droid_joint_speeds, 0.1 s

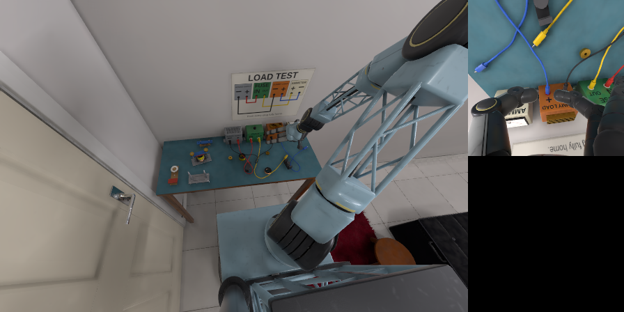R joints 53 34 27 128 -1 5 -112, 597 -222 896, 36 8 -93, 12 98 13, 26, tips 0 -26 158, 30 125 157, 0 24 160, -30 125 157. Torso joints 520. Camera 12 195 1664, 55 -9 -83, -15 -99 0

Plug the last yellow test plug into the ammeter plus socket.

[-0.67, -0.18, -0.64, 0.18, 0.22, -0.24, 0.20, 0.83, 0.000, 0.000, 0.000, 0.000, 0.000, 0.000, 0.000, 0.000, 0.000, 0.000, 0.000, 0.000, 0.000]
